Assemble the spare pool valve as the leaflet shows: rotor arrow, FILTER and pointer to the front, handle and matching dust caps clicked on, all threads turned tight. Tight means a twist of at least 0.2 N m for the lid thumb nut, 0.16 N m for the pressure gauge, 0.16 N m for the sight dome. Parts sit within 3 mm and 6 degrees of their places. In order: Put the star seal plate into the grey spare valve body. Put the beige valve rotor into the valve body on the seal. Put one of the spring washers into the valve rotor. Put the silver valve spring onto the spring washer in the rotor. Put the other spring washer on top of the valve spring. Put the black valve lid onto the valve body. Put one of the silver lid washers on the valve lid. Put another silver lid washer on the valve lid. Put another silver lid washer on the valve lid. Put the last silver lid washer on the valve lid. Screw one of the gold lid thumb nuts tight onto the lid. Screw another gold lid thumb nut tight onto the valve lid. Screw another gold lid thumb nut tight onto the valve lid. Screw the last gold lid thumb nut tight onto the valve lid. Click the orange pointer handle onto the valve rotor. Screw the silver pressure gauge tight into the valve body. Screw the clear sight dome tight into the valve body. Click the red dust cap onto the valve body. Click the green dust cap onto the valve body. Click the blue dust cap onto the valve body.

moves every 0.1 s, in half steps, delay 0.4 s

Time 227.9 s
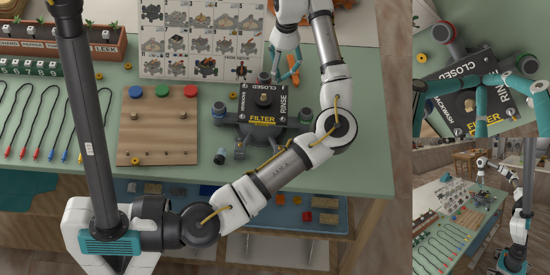C555 R549805515500600499550500413006t500491700i508504700m491505700e568761433

R498514499
hold
hold
R497498496
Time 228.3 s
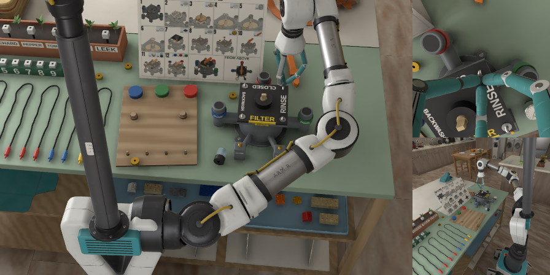C555 R551811516500600500550500413006t500491700i508504700m491505700e569763432

hold
hold
R498498499
R497500501
R497502501
